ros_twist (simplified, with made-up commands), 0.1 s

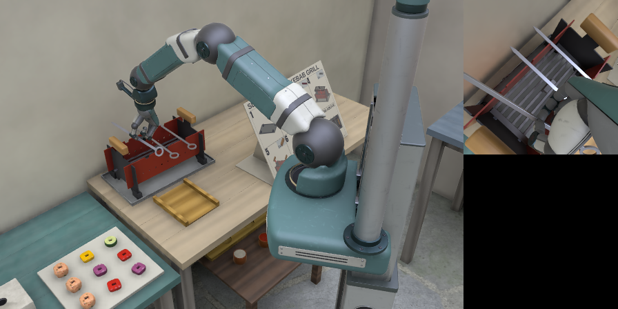R 646 -271 164, 40 47 -79, -41 -68 -61, 0, tips 18 37 106, 19 51 108, 7 44 66. Base. Camera 31 911 1042, 20 -79 -59, -97 -23 -2

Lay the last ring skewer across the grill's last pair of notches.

twist: {linear: {x: 0.011, y: -0.007, z: -0.065}, angular: {x: 0.02, y: -0.07, z: -0.09}}
gripper: {position: 0.000}
thumb: {thumb_x: 0.000, thumb_y: 0.000, thumb_z: 0.000}
index: {index_x: 0.000, index_y: 0.000, index_z: 0.000}
middle: {middle_x: 0.000, middle_y: 0.000, middle_z: 0.000}
cmd_vel: {linear: {x: 0.000, y: 0.000}, angular: {z: 0.00}}
